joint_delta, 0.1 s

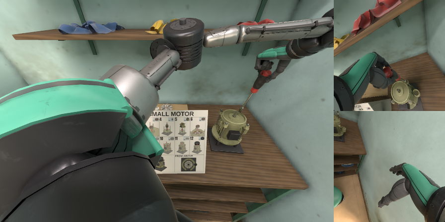R joints 112 105 -58 127 -72 99 -161, 259 -376 481, 0 0 -100, 99 14 0, 96, tips 15 -12 123, 21 106 124, 4 106 125, -13 107 122, -28 104 102. L joints 109 28 -99 72 58 -103 105, 617 241 394, 19 10 -98, -37 -91 -17, 14, tips 13 -26 124, 15 -66 125, 7 -45 63, -10 -43 56, -22 -42 51. Torso joints 416. Base. Head 57 39. Camera 50 72 587, 42 65 -63, 84 -55 -1

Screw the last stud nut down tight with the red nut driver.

R501500502503502501503500 L483436509402503423593486t506462484i507537482m500500500r500500500l500500500 B500500500 E500500
